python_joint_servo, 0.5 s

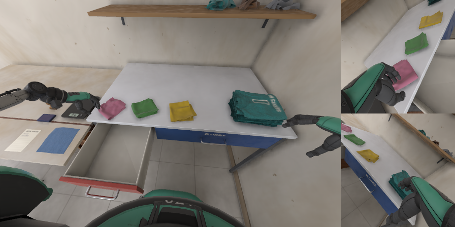R joints 94 125 -99 131 103 -38 -22, 336 -401 1003, 15 11 -98, 93 33 18, 88, tips 15 -5 125, 21 99 125, 4 98 125, -13 99 122, -28 99 105. L joints 29 82 -40 84 115 -44 -49, 479 469 900, 3 -5 -100, -85 52 -5, 34, tips 15 -23 124, 21 -71 125, 4 -71 125, -13 -72 122, -27 -74 109. Torso joints 301. Base. Head 6 46. Camera 110 8 1353, 64 7 -76, 10 -99 -1
right.servo_j([1.639, 2.177, -1.729, 2.285, 1.798, -0.671, -0.389])
right.gripper.move(0.088)
right.move_thumb(0.015, -0.005, 0.125)
right.move_index(0.021, 0.099, 0.125)
right.move_middle(0.004, 0.098, 0.125)
right.move_ring(-0.013, 0.099, 0.122)
right.move_little(-0.028, 0.099, 0.105)
left.servo_j([0.507, 1.431, -0.698, 1.458, 2.011, -0.772, -0.850])
left.gripper.move(0.034)
left.move_thumb(0.015, -0.023, 0.124)
left.move_index(0.021, -0.071, 0.125)
left.move_middle(0.004, -0.071, 0.125)
left.move_ring(-0.013, -0.072, 0.122)
left.move_little(-0.027, -0.074, 0.109)
torso.move(0.301)
base.move(0.000, 0.000, 0.000)
head.move(0.101, 0.799)

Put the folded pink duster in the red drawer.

right.servo_j([1.639, 2.177, -1.729, 2.285, 1.797, -0.670, -0.387])
right.move_middle(0.004, 0.099, 0.125)
right.move_little(-0.027, 0.099, 0.105)
left.servo_j([0.523, 1.396, -0.680, 1.394, 2.040, -0.840, -0.958])
left.gripper.move(0.033)
left.move_thumb(0.015, -0.022, 0.124)
left.move_little(-0.027, -0.073, 0.109)
